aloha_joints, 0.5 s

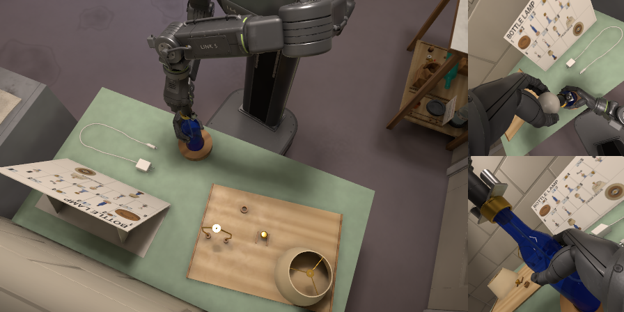R joints -12 11 -21 101 108 -17 -15, 435 -2 133, 24 97 -3, 97 -24 1, 46, tips 13 8 105, 18 67 105, 4 66 105, -10 68 102, -23 72 91. L joints 126 9 -120 102 111 -65 89, 434 -21 338, -43 -4 -90, -89 -16 43, 35, tips 13 -15 104, 20 -62 105, 6 -63 105, -8 -34 52, -17 -33 46. Torso joints 784. Base. Camera 789 371 1126, -33 -20 -92, -56 83 2
[2.203, 0.164, -2.099, 1.781, 1.943, -1.142, 1.557, 0.44, 0.013, -0.015, 0.104, 0.020, -0.062, 0.105, 0.006, -0.063, 0.105, -0.008, -0.034, 0.052, -0.017, -0.033, 0.046, -0.217, 0.193, -0.373, 1.754, 1.891, -0.295, -0.265, 0.57, 0.013, 0.008, 0.105, 0.018, 0.067, 0.105, 0.004, 0.066, 0.105, -0.010, 0.068, 0.102, -0.023, 0.072, 0.091, 0.784, 0.000, 0.000, 0.000]

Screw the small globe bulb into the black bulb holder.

[1.986, 0.258, -1.881, 1.718, 1.908, -1.164, 0.223, 0.25, 0.014, -0.031, 0.100, 0.019, -0.053, 0.103, 0.005, -0.054, 0.102, -0.008, -0.034, 0.049, -0.017, -0.033, 0.044, -0.218, 0.189, -0.369, 1.751, 1.894, -0.300, -0.270, 0.38, 0.013, 0.037, 0.101, 0.017, 0.050, 0.103, 0.004, 0.056, 0.103, -0.010, 0.060, 0.101, -0.023, 0.070, 0.092, 0.784, 0.000, 0.000, 0.000]
